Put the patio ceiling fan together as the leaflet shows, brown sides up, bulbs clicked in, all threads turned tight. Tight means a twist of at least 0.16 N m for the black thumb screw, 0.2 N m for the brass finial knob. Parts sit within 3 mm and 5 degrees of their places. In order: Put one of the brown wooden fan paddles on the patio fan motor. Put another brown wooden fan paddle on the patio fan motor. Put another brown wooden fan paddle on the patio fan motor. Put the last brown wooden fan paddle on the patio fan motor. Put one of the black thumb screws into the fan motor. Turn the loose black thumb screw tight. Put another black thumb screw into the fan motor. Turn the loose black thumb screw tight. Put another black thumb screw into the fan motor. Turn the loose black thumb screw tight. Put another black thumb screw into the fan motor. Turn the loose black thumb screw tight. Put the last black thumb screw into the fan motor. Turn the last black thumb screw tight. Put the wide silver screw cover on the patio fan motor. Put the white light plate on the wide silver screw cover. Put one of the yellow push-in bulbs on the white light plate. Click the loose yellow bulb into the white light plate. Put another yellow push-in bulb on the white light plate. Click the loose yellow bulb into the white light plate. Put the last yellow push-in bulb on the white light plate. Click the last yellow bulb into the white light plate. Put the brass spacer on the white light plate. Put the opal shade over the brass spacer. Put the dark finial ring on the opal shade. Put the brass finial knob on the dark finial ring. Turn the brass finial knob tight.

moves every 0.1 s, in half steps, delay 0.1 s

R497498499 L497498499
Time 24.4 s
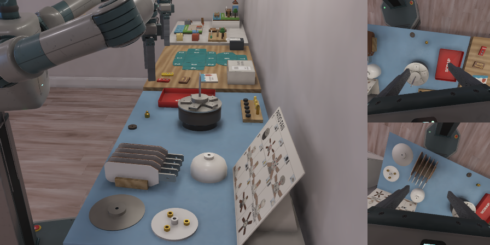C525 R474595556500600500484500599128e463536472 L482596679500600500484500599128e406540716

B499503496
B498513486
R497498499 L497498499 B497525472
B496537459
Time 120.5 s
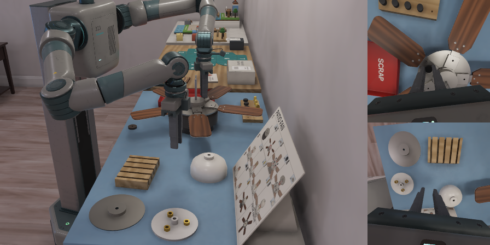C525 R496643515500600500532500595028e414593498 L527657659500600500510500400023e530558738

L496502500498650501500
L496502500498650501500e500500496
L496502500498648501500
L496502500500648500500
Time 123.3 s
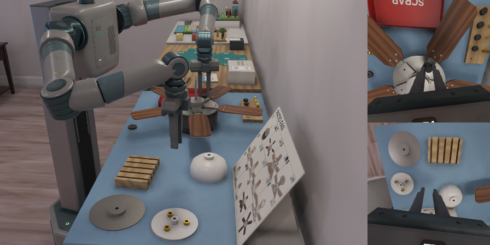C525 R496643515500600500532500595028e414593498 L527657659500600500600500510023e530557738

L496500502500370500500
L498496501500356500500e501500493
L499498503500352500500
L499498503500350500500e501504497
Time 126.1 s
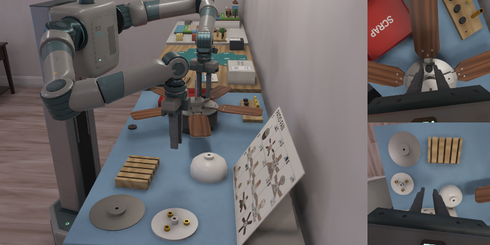C525 R496643515500600500532500595028e414593498 L527657659500600500589500454033e530559739

L496500502500570500500e501496493
L496500502500618500500
L496500502500640500500
L496500502500648500500e501500493
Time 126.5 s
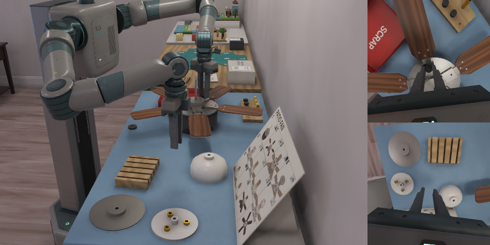C525 R496643515500600500532500595028e414593498 L527657659500600500566500425023e530559738

L498500501500650500500
L498500501500650500500
L498498501500650500500e501500493
L497498499500650500500
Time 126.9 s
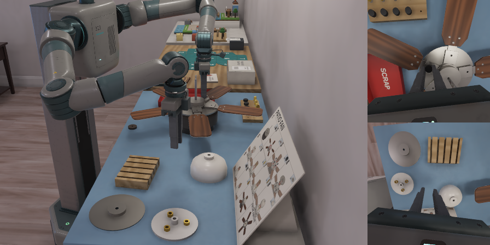C525 R496643515500600500532500595028e414593498 L527657659500600500488500401023e530559739

L497498499500650500500e501494493
L497498499500652500500
L496498497500652500500
L496498497500652500500e502500495
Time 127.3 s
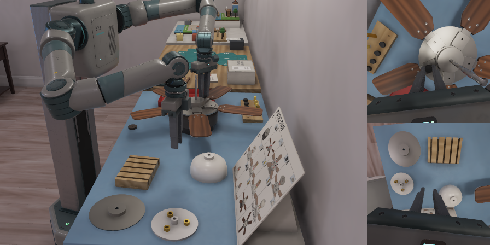C525 R496643515500600500532500595028e414593498 L527657660500600500418500443023e530558738

L496498497500650500500
L496498495498650501500e501496493
L496498495498650501500
L494498496498652501500e501498493
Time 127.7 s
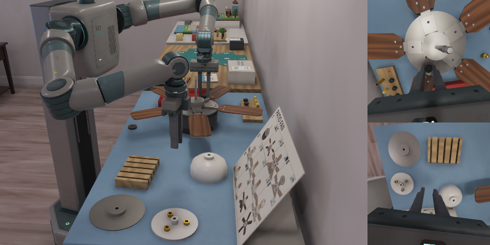C525 R496643515500600500532500595028e414593498 L527657660500600501403500524023e530558738

L494498496498652501500
L494498496498652501500e501500493
L492498497498652501500
L492498497498652501500
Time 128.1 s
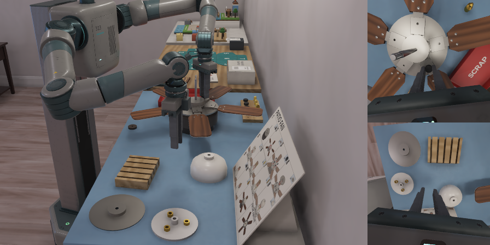C525 R496643515500600500532500595028e414593498 L528657660500600501455500589023e530557738

L492498497499650503500e501498493
L490498498499650503500
L491498500501650502500
L491498500501652502500e502500495
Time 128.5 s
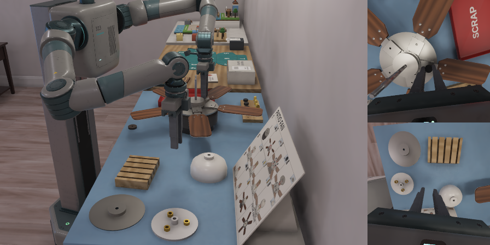C525 R496643515500600500532500595028e414593498 L528657659501600500537500593023e530557737

L492498502501652502500e501498493
L492498502501652502500e501498493
L492498502501630502500e501498493
L494498501501584502500e502502495
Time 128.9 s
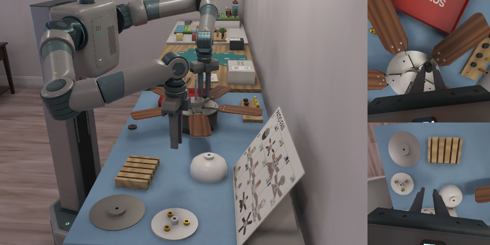C525 R496643515500600500532500595028e414593498 L527657659500600500594500533023e530556737

L495498503500542500500
hold
L495498503
hold
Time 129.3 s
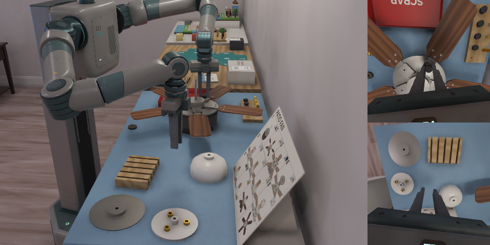C525 R496643515500600500532500595028e414593498 L527657659500600500600500507023e530556737

L495498503500494500510
L495498503501456502500
L495498503501410502500
L499498503500374500500e501504493
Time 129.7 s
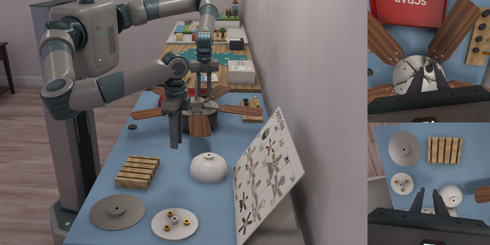C525 R495643515500600500532500595028e414593498 L527657659500600500598500518033e530556738

L501498502502358499500
L500498500500352500500e501500493
L498498501500350500500
L498498501500350500500
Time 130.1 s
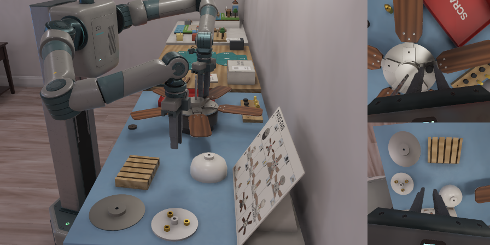C525 R496643515500600500532500595028e414593498 L527657659500600500556500583033e530557737

L499498503500350500500e501504497
L499498503500350500500
L499498503500348500500e500498496
L498500501500348500500
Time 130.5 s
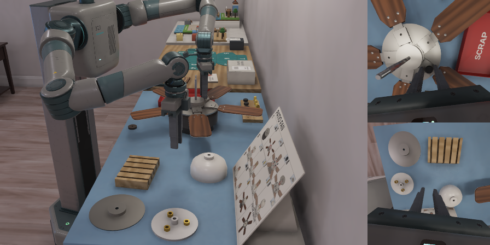C525 R496643515500600500532500595028e414593498 L527657659500600500475500597033e530557737

L498500501500350500500
L498498501500350500500e501506502
L499498503499350498500
L499498503499350498500e500500500
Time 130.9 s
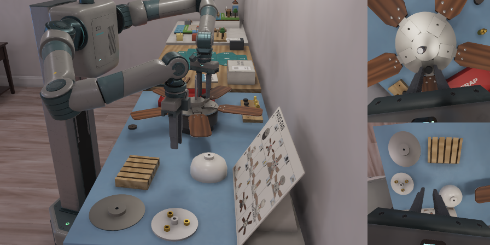C525 R496643515500600500532500595028e414593498 L527657659499600500411499545033e530558738

L499500503500350500500
L498498501500348500500
L498498501500348500500e501502497
L499498503500348500500
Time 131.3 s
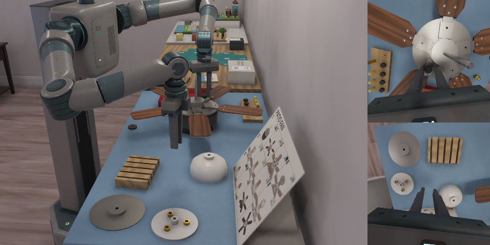C525 R496643515500600500532500595028e414593498 L527657659500600500407500462033e530558738

L497500504500350500500
L497498504500350500500e501504497
L499498503500350500500
L498498501500350500500
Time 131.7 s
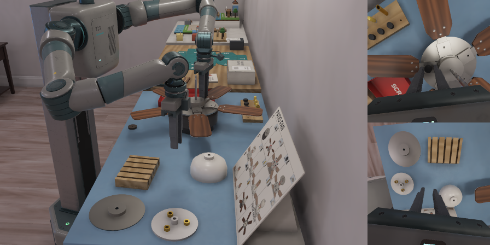C525 R496643515500600500532500595028e414593498 L527657659500600500467500405033e530558738

L498500501500350500500e502506499
L498500501500350500500
L499498503500348500500e500498496
L499498503500348500500
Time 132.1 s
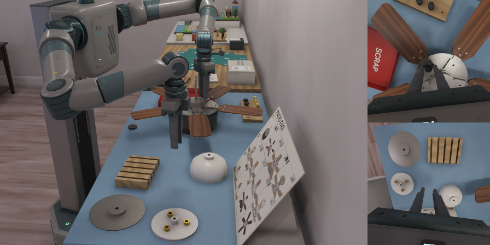C525 R496643515500600500532500595028e414593498 L527657659500600500549500413033e530559738

L499498503500378500500
L498498501500426500467
L498498501500496500500
L498498501500564500500e502500495
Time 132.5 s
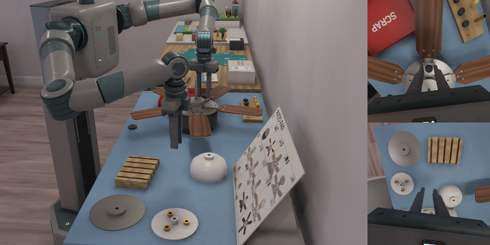C525 R496643515500600500532500595028e414594498 L527657659500600500591500458023e530559739

L496498502500614500500
L496498502500638500500e501496493
L496498502500646500500
L498498501500650500500
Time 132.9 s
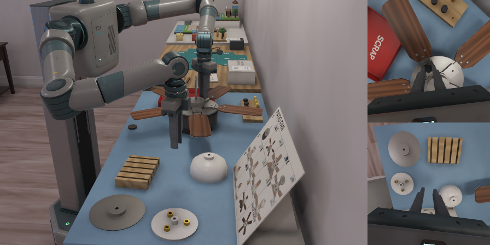C525 R496643515500600500532500595028e414593498 L527657659500600500551500414022e530559738

L498498501500650500500e501498493
L498498501500652500500
L497498499500650500500e501492493
L499498498500650500500
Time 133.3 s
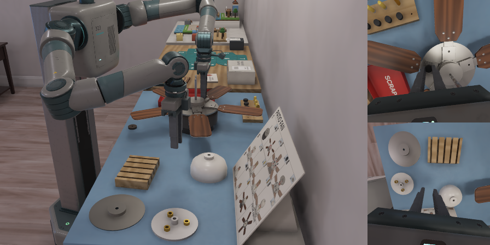C525 R496643515500600500532500595028e414593498 L527657659500600500470500405021e530558738

L499498498500650500500
L496498497500652500500e502500495
L496498497497652499500
L496498497498652501500e501498497
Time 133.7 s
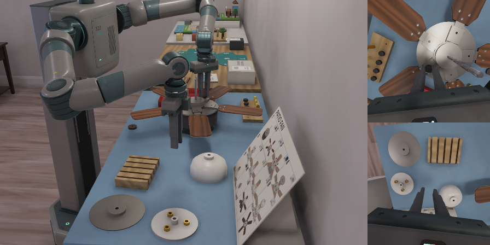C525 R496643515500600500532500595028e414593498 L527657660500600501408500460021e530558738

L496498495498652501500
L496498495498652501500e501498493
L494498496498650501500
L494498496498650501500
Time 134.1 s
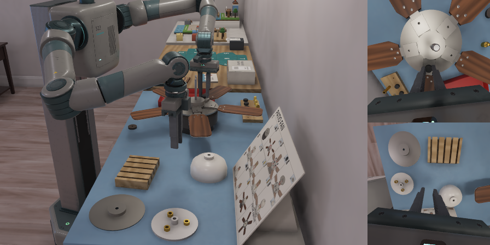C525 R496643515500600500532500595028e414593498 L527657660500600501410500543021e530557738

L494498496498650501500e501502493
L492498497499652503500
L492498497499652503500e501496493
L492498497499652503500
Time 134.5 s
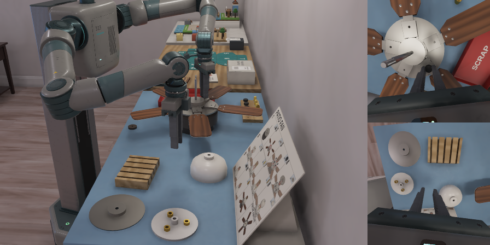C525 R496643515500600500532500595028e414593498 L528657659501600500472500596021e530557738

L492498497501652502500
L491498500501650502500e501498493
L491498500501650502500e501496493
L491498500501650502500e502500495
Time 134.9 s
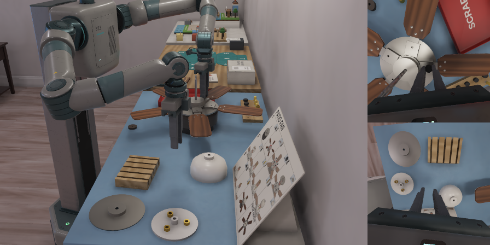C525 R496643515500600500532500595028e414593498 L528658659501600500554500584021e530557738

L492498502501652502500e502502495
L494498501500634500500e501498493
L494498501500590500500
hold
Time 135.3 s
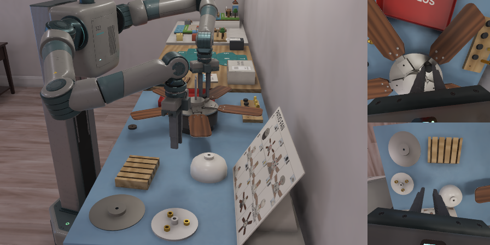C525 R496643515500600500532500595028e414593498 L527658659500600500598500520021e530556737

hold
L495498503500506500500
hold
hold
